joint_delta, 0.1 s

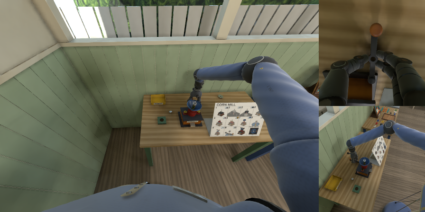R joints 89 18 -131 56 -58 23 -145, 943 -265 793, -9 -1 -100, 15 -99 0, 16, tips 0 -19 176, 15 19 178, -15 19 178. Torso joints 800. Base. Camera 139 3 1614, 67 8 -74, 11 -99 0

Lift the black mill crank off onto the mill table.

R496507502513506489506485t500522490i500482493m500482493 B500500500
